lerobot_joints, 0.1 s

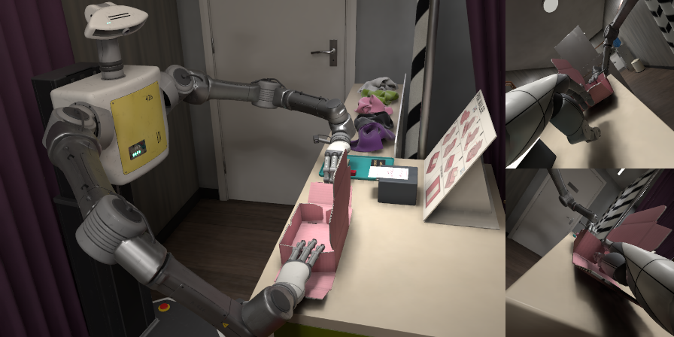R joints 66 52 -107 65 16 61 48, 654 -171 828, 1 58 -81, 0 81 58, 40, tips 30 104 101, 29 155 104, 5 166 110, -19 155 106. L joints 37 65 -38 93 139 -54 -75, 607 249 899, 10 -54 -83, -15 82 -55, 46, tips 13 -20 134, 25 -82 136, 6 -82 135, -11 -83 132. Torso joints 693. Base. Camera 995 -1055 1581, -41 81 -41, 91 42 -7
{"right_j1.pos": 65.7, "right_j2.pos": 51.5, "right_j3.pos": -106.6, "right_j4.pos": 65.2, "right_j5.pos": 15.8, "right_j6.pos": 60.6, "right_j7.pos": 47.7, "right_grip.pos": 38, "right_thumb_x.pos": 30.4, "right_thumb_y.pos": 104.4, "right_thumb_z.pos": 101.4, "right_index_x.pos": 29.5, "right_index_y.pos": 155.3, "right_index_z.pos": 103.6, "right_middle_x.pos": 5.0, "right_middle_y.pos": 165.7, "right_middle_z.pos": 109.8, "right_ring_x.pos": -19.0, "right_ring_y.pos": 155.3, "right_ring_z.pos": 105.7, "left_j1.pos": 37.3, "left_j2.pos": 65.5, "left_j3.pos": -37.5, "left_j4.pos": 93.5, "left_j5.pos": 138.7, "left_j6.pos": -54.3, "left_j7.pos": -74.6, "left_grip.pos": 44, "left_thumb_x.pos": 13.5, "left_thumb_y.pos": -19.5, "left_thumb_z.pos": 134.2, "left_index_x.pos": 24.7, "left_index_y.pos": -81.6, "left_index_z.pos": 135.6, "left_middle_x.pos": 6.2, "left_middle_y.pos": -82.1, "left_middle_z.pos": 135.4, "left_ring_x.pos": -11.2, "left_ring_y.pos": -82.6, "left_ring_z.pos": 131.5, "t1.pos": 692.7, "forward.pos": 0.0, "left.pos": 0.0, "turn_left.pos": 0.0}

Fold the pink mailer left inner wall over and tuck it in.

{"right_j1.pos": 66.1, "right_j2.pos": 50.7, "right_j3.pos": -108.2, "right_j4.pos": 64.5, "right_j5.pos": 14.7, "right_j6.pos": 59.6, "right_j7.pos": 49.0, "right_grip.pos": 35, "right_thumb_x.pos": 30.4, "right_thumb_y.pos": 104.3, "right_thumb_z.pos": 101.7, "right_index_x.pos": 34.5, "right_index_y.pos": 148.3, "right_index_z.pos": 111.6, "right_middle_x.pos": 5.0, "right_middle_y.pos": 165.6, "right_middle_z.pos": 110.2, "right_ring_x.pos": -22.0, "right_ring_y.pos": 140.5, "right_ring_z.pos": 120.2, "left_j1.pos": 37.8, "left_j2.pos": 64.9, "left_j3.pos": -38.4, "left_j4.pos": 92.7, "left_j5.pos": 139.4, "left_j6.pos": -53.9, "left_j7.pos": -75.6, "left_grip.pos": 45, "left_thumb_x.pos": 13.3, "left_thumb_y.pos": -19.4, "left_thumb_z.pos": 134.1, "left_index_x.pos": 24.7, "left_index_y.pos": -80.8, "left_index_z.pos": 135.6, "left_middle_x.pos": 6.2, "left_middle_y.pos": -82.0, "left_middle_z.pos": 135.5, "left_ring_x.pos": -11.2, "left_ring_y.pos": -82.4, "left_ring_z.pos": 131.5, "t1.pos": 692.4, "forward.pos": 0.0, "left.pos": 0.0, "turn_left.pos": 0.0}
